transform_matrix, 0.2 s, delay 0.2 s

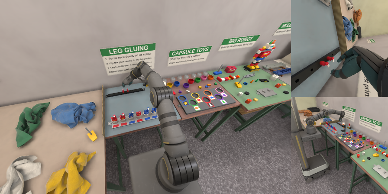R 660 115 877, 45 11 -88, -25 97 0, 17, tips 13 19 104, 13 60 105, 6 36 62. Base. Head -15 48. Camera 16 138 1443, 64 -17 -74, -26 -97 0
matrix: -0.856 -0.249 0.454 0.660 -0.222 0.969 0.112 0.115 -0.468 -0.005 -0.884 0.877; gripper: 0.017; thumb: 0.013 0.019 0.104; index: 0.013 0.060 0.105; middle: 0.006 0.036 0.062
base: 0.000 0.000 0.000
head: -0.264 0.839

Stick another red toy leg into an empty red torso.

matrix: -0.855 -0.255 0.452 0.660 -0.228 0.967 0.114 0.114 -0.466 -0.006 -0.885 0.875; gripper: 0.018; thumb: 0.013 0.018 0.104
